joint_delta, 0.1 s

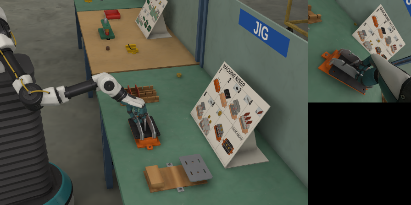R joints 17 52 84 38 -60 7, 508 -592 72, 6 -15 -99, 97 -21 9, 0, tips 15 38 124, 23 52 125, 6 53 125, -10 43 56, -22 42 51. Torso joints 354. Base. Camera -19 -1881 960, 37 79 -50, 91 -42 1

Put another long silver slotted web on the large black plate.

R502511512509487507501t500498500i500502500m500502500r500499500l501500500 B500500500
